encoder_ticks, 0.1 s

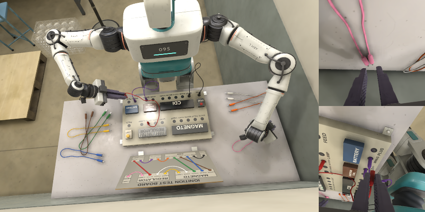R joints 111 109 -122 132 -61 76 -81, 219 -255 123, -12 67 -73, -99 -17 2, 10. L joints 94 46 -128 77 -106 95 -33, 437 532 47, -29 67 -68, -92 -39 0, 21. Torso joints 337. Base. Camera 653 -1 1017, -37 -6 -93, 6 99 -9
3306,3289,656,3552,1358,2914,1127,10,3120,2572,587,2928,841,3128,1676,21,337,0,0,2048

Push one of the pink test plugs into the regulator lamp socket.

3284,3280,619,3535,1335,2872,1077,0,3120,2572,587,2928,841,3128,1676,21,338,0,0,2048
